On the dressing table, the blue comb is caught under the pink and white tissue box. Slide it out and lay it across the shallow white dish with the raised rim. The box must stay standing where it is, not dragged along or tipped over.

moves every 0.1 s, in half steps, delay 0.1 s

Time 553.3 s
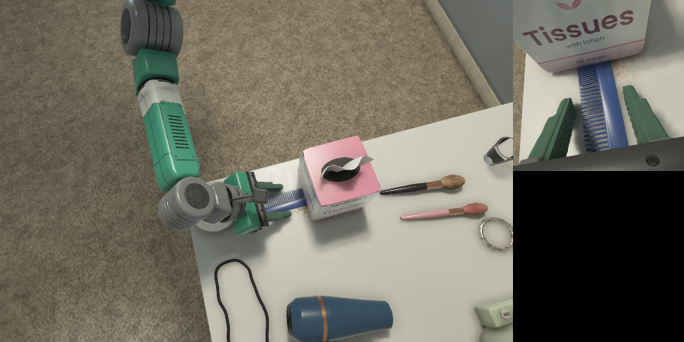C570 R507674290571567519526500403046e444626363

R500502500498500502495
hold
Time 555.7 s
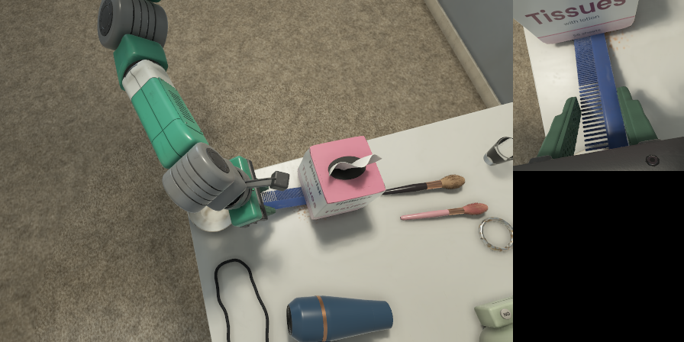C570 R496663287539592510526500403039e437619360

R446500487500504498500
R444498491502512492500e466506517
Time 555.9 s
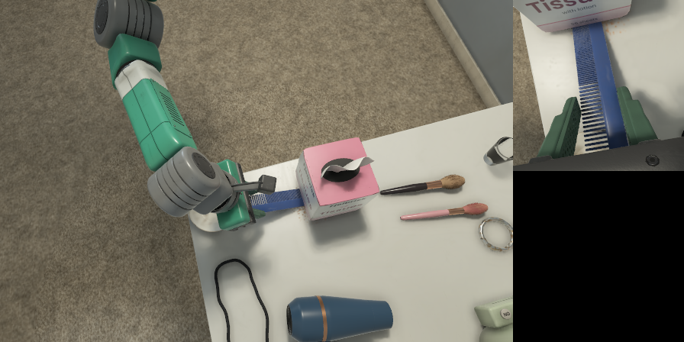C570 R491663286539592510525500403039e435618360

R444496499504522484500e457518527
R450494503504528478500
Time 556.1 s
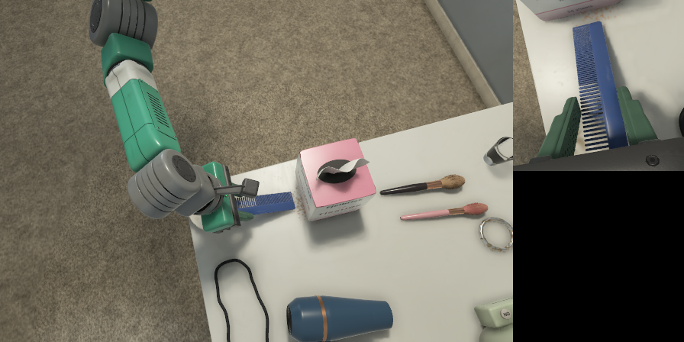C570 R485662285544590508519500402039e431619362

R454496505504530476500
R460496505502530476500
